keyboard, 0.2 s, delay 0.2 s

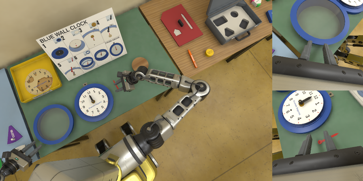R -114 905 242, -69 70 -17, -24 0 97, 34. L -539 890 -89, 33 71 63, 89 0 -46, 32. Base. Camera 961, 0 97 24, 100 0 0

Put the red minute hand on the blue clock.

R> f1
